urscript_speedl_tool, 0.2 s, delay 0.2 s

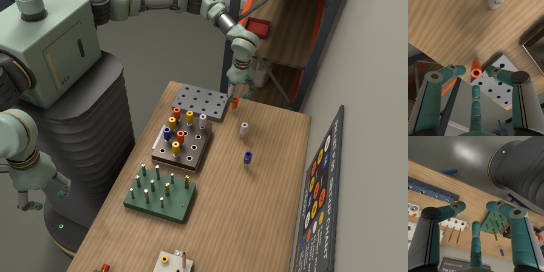R -340 760 410, 0 100 0, 41 0 91, 45, tips 0 -31 146, 26 15 146, -26 15 146. L 171 936 950, 0 100 0, -56 0 -83, 44, tips 0 30 146, 26 -15 147, -26 -15 147. Base. Camera 1041, 4 78 62, 100 -5 0

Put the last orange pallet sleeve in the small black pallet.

speedl(in_tool([0.000, 0.000, 0.000, 0.00, 0.00, 0.00]), a=5) # right
rq_move(175) # right
set_thumb([0.000, 0.000, 0.000]) # right
set_index([0.000, 0.000, 0.000]) # right
set_middle([0.000, 0.000, 0.000]) # right
speedl(in_tool([0.002, 0.000, 0.042, 0.00, 0.00, 0.00]), a=5) # left
rq_move(207) # left
set_thumb([0.000, -0.026, -0.001]) # left
set_index([-0.018, 0.010, 0.000]) # left
set_middle([0.018, 0.010, 0.000]) # left
set_base([0.000, 0.000, 0.00])
